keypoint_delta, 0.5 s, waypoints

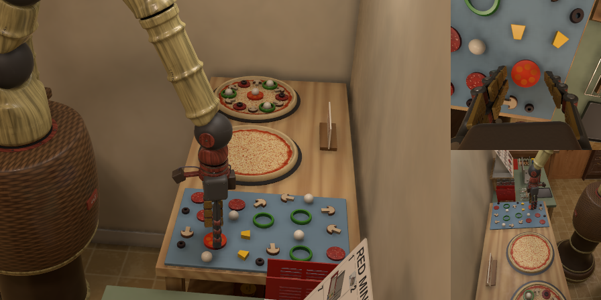R -28 993 1138, 0 100 0, 12 0 -99, 65. Base. Camera 1042, 0 56 83, 100 0 0

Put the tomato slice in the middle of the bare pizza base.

R500517500500499501500499501
